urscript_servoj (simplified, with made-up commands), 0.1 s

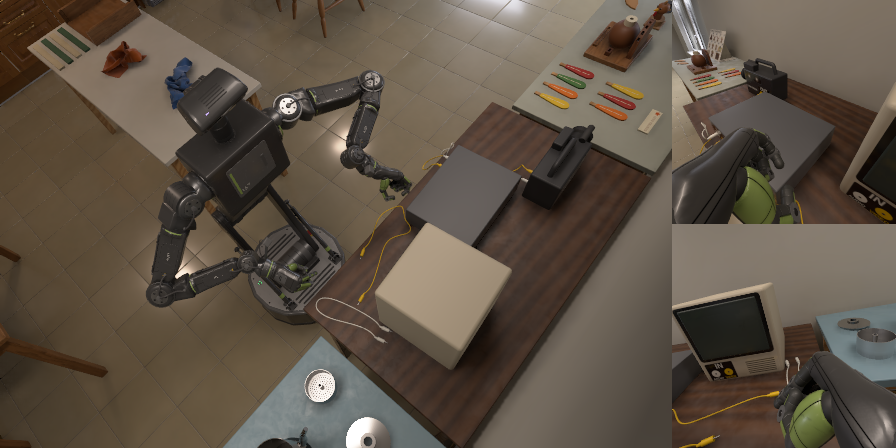R joints 10 52 -48 134 -5 -44 109, 393 -84 151, 27 72 -64, 96 -24 13, 0, tips 21 44 80, 17 48 124, 6 44 75, -10 41 66, -22 39 60. L joints 59 70 -75 135 24 -89 142, 453 296 211, 51 -25 -82, -43 -90 0, 11, tips 18 -28 107, 18 -66 108, 7 -44 74, -10 -40 66, -21 -39 59. Torso joints 467. Base. Camera 967 -313 1501, -42 27 -87, 72 68 -14
right: servoj([0.1690, 0.9113, -0.8464, 2.3309, -0.0958, -0.7592, 1.9046])
right: rq_move(255)
right: set_thumb([0.021, 0.044, 0.080])
right: set_index([0.017, 0.048, 0.124])
right: set_middle([0.006, 0.044, 0.075])
right: set_ring([-0.010, 0.041, 0.066])
right: set_little([-0.022, 0.039, 0.060])
left: servoj([1.0269, 1.2199, -1.3090, 2.3568, 0.4123, -1.5582, 2.4858])
left: rq_move(224)
left: set_thumb([0.018, -0.028, 0.107])
left: set_index([0.018, -0.066, 0.108])
left: set_middle([0.007, -0.044, 0.074])
left: set_ring([-0.010, -0.040, 0.066])
left: set_little([-0.021, -0.039, 0.059])
set_torso([0.467])
set_base([0.000, 0.000, 0.0000])

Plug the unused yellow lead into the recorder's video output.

right: servoj([0.1720, 0.9069, -0.8491, 2.3308, -0.0952, -0.7645, 1.9014])
right: set_little([-0.022, 0.038, 0.061])
left: servoj([1.0257, 1.2241, -1.3088, 2.3548, 0.4130, -1.5510, 2.4852])
left: rq_move(225)
left: set_ring([-0.010, -0.041, 0.065])
set_base([-0.009, -0.040, -0.0004])
